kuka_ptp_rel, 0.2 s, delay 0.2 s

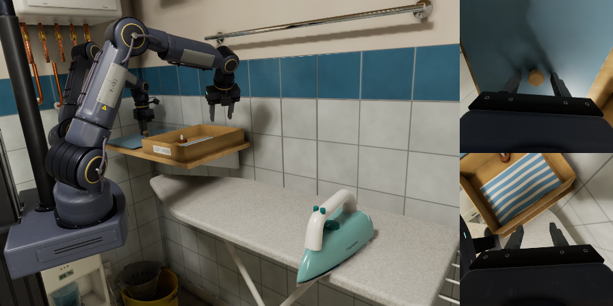R joints -38 40 -35 72 -147 -69 100, 556 -10 1161, 9 49 -87, 98 -18 0, 54. L joints 23 23 -20 83 -8 62 -18, 404 526 1039, 0 0 -100, 33 -94 0, 61. Torso joints 587. Base. Camera 43 -1079 1354, 43 86 -27, 88 -47 -8

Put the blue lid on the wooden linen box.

L: PTP_REL {A1 0.01, A2 0.08, A3 0.00, A4 -0.03, A5 0.02, A6 0.00, A7 0.01}
L: GRIP(21.0)
